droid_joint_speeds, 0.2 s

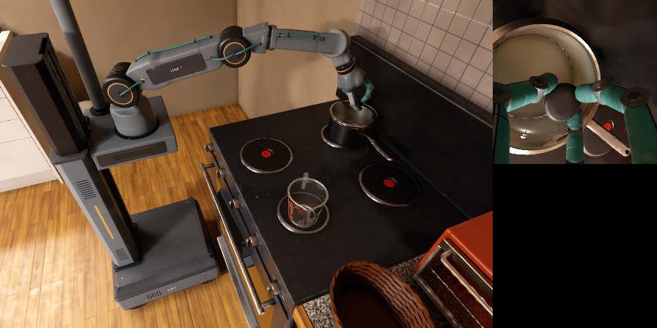R joints 19 66 30 -17 60 45, 839 -274 1064, 51 -20 -84, 10 -95 29, 27, tips 0 -28 146, 8 5 140, -24 14 147. Torso joints 577. Camera 113 -1005 1656, 26 67 -69, 93 -36 0

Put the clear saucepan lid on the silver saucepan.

[0.00, 0.02, 0.01, 0.01, -0.03, 0.01, 0.91, 0.000, 0.000, 0.000, 0.000, 0.000, 0.000, 0.000, 0.000, 0.000, 0.000]
